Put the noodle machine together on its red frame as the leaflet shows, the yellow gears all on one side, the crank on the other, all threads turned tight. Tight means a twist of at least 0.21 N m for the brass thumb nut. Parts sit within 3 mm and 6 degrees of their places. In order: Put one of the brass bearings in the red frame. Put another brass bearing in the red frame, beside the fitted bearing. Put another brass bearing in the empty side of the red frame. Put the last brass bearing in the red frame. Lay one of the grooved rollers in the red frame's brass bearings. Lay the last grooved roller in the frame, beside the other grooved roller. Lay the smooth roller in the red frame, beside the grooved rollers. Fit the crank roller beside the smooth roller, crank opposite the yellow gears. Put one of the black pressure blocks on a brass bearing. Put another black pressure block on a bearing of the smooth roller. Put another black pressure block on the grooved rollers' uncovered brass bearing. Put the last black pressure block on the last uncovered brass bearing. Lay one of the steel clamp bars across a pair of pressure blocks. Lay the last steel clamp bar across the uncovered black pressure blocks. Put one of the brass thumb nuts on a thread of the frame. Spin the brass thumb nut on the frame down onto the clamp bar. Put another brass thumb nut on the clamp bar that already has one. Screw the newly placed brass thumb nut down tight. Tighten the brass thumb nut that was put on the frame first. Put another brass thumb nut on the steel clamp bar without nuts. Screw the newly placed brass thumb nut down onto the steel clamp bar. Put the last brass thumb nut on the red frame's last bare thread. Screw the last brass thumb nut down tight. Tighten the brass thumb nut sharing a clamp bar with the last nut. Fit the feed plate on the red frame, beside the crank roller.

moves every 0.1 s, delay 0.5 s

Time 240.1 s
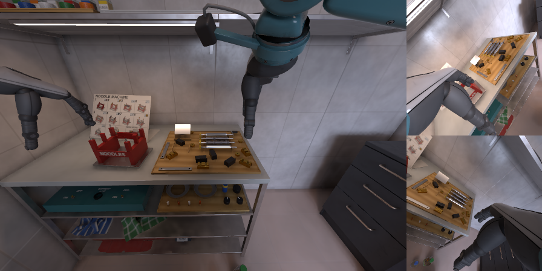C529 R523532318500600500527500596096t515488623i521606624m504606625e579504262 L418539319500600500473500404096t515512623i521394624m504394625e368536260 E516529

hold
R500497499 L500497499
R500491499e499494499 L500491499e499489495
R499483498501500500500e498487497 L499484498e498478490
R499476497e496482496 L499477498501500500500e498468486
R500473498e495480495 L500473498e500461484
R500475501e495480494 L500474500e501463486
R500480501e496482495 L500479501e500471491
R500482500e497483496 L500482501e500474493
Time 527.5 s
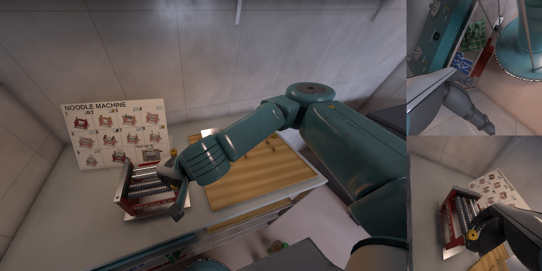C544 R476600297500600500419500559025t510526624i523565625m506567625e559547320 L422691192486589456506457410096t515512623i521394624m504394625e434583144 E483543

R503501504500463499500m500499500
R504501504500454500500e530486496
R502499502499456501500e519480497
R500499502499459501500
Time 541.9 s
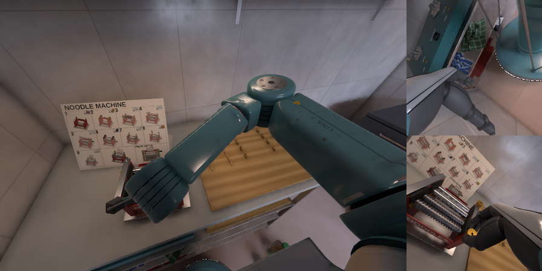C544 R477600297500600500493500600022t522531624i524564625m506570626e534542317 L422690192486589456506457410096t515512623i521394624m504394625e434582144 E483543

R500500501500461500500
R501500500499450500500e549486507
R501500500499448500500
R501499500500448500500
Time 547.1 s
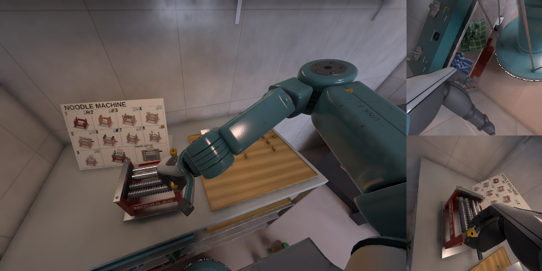C544 R477600297501600500415500553018t515531624i524562625m505564625e561535320 L422690192486589456506457410096t515512623i521394624m504394625e434582144 E483543

R498499500501527499500t520530488
R499499500501511499500t523531488
R501499500500503500500
hold
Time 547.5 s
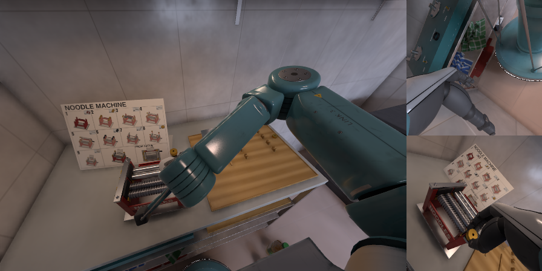C544 R476600297500600499458501591016t504531623i524559625m507565625e546538320 L422691192486589456506457410096t515512623i521394624m504394625e434583144 E483543

hold
Rt512525491i498493497m498483493
R502500500t497505498i500499499m499494498
Rt487481506i501503502m501503501
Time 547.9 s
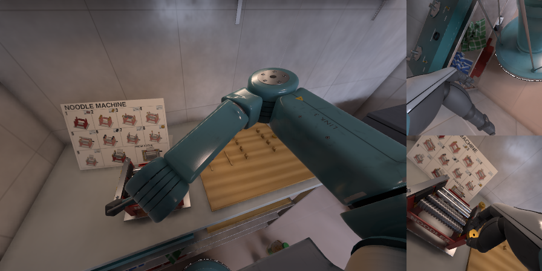C544 R476600297500600500489500599016t510531624i524557624m507566626e534539317 L422690192486589456506457410096t515512623i521394624m504394625e434582144 E483543

Rt487480506i501503501m501504501
Rt490480506i500503500m501504500
Rt490484504i500503500m500504500
Rt489481503i500507500m500505500
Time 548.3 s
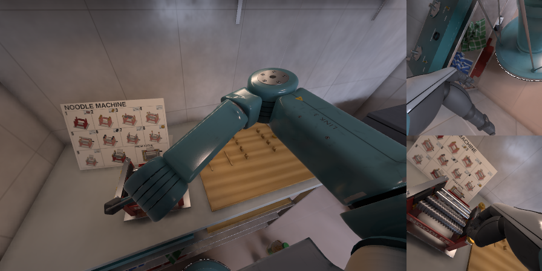C544 R475600297500600500489500599000t524550618i523555623m506564625e534539317 L422690191486589456506456410096t515512623i521394624m504394625e435582144 E483543

Rt489475503i500511501m500506500
Rt489474503m500503500
Rt498490501i500506501m500500499
R500500500500498500500t503502500
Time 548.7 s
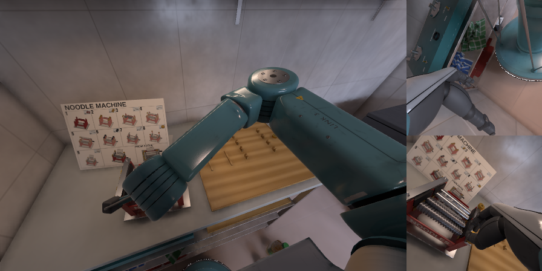C544 R475599297499600500490500599008t521541621i524559624m507568626e534538317 L422690192486589456506457410096t515512623i521394624m504394625e434582144 E483543

R502500500500484500500t504506500e516492504
R505500501500467500500t503505500i500501500
R505500501500459500500
R502500501500457500500e547492506
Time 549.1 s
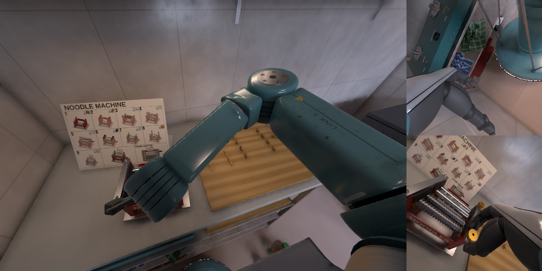C544 R476600297500600500490500599041t511516624i524570625m507574626e534539317 L422690192486589456506457410096t515512623i521394624m504394625e434582144 E483543

R500500500499457500500
R500499500499459500500t500503500i500497500m499498500
R500499501500473501500t500508500i500492500m499492500
R500499501500489501500t500512500i500488500m500488500
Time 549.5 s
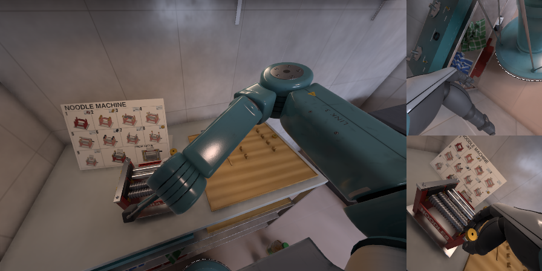C544 R477600297501600500459500591036t515521625i524571626m507572625e540536319 L422691192486589456506457410096t515512623i521394624m504394625e434583144 E483543

Rt500512500i500488500m500488500
Rt501503499i500498499m500499499
Rt502516494i498494497m499495496
Rt503528489i497488495m499489494
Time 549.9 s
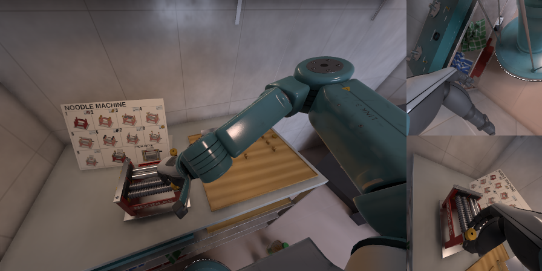C544 R477600297501600500415501552033t515523625i524570626m506571625e559534320 L422690192486589456506457410096t515512623i521394624m504394625e434583144 E483543

Rt504531487i497485494m499486493
R499500500500502500500t504531487i497483494m500485494
R499500500500516500500m500485494e486499501
R498500499500532500500
